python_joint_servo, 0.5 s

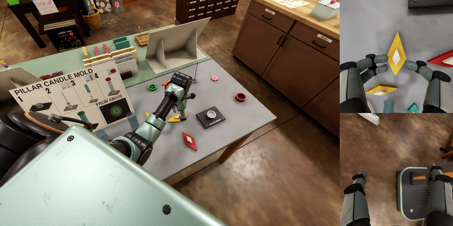R joints -41 15 72 25 -70 -107, -109 -313 630, -60 16 -78, -2 98 22, 126, tips 0 -75 146, 12 74 147, -12 74 147. L joints 21 0 85 0 -106 53, 523 240 886, 0 0 -100, -60 -80 0, 31, tips 0 25 130, 12 -24 131, -12 -24 131. Torso joints 802. Base. Head 32 55. Camera 113 38 1553, 49 30 -82, 53 -85 0
right.servo_j([-0.708, 0.253, 1.249, 0.441, -1.225, -1.865])
right.gripper.move(0.126)
right.move_thumb(0.000, -0.075, 0.146)
right.move_index(0.012, 0.074, 0.147)
right.move_middle(-0.012, 0.074, 0.147)
left.servo_j([0.361, 0.008, 1.489, 0.007, -1.850, 0.931])
left.gripper.move(0.031)
left.move_thumb(0.000, 0.025, 0.130)
left.move_index(0.012, -0.024, 0.131)
left.move_middle(-0.012, -0.024, 0.131)
torso.move(0.802)
base.move(0.000, 0.000, 0.000)
head.move(0.557, 0.960)

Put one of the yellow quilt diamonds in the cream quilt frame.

left.servo_j([0.352, 0.013, 1.446, 0.012, -1.798, 0.938])
left.move_middle(-0.012, -0.023, 0.131)
